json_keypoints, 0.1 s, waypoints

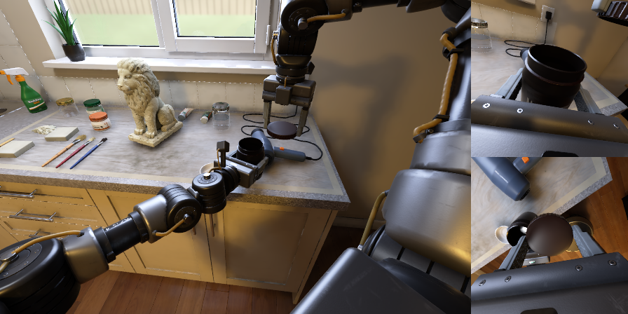R 422 -455 217, 0 0 -100, -92 -39 0, 79. L 488 -411 103, 34 -93 -13, -94 -35 0, 81. Camera 119 -55 478, 63 -50 -59, -62 -78 0
{"right": {"points": [421.5, -455.3, 337.5, 467.0, -436.0, 217.5, 376.1, -474.6, 217.4]}, "left": {"points": [446.8, -299.7, 119.3, 440.6, -428.7, 103.1, 535.2, -393.9, 103.3]}}

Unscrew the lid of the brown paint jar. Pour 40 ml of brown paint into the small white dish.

{"right": {"points": [421.6, -454.6, 337.6, 462.3, -438.0, 217.3, 379.9, -472.5, 217.8]}, "left": {"points": [460.1, -284.0, 119.7, 457.4, -411.3, 103.2, 543.4, -380.3, 103.1]}}
